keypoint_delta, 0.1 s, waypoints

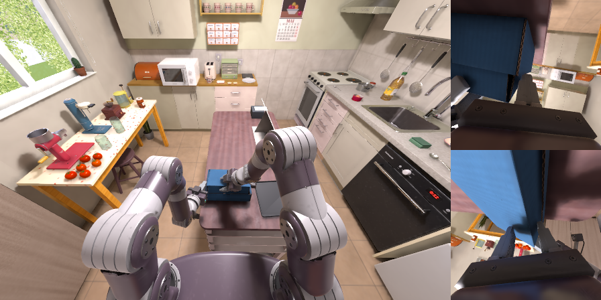R -11 644 429, -51 81 30, -3 33 -94, 47. L -110 673 448, 26 34 90, -96 0 28, 0. Base. Camera 1643, 0 69 73, 100 0 0

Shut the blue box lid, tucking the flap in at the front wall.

R501505515501510506499505440 L500502499499503498499503498 B500500501
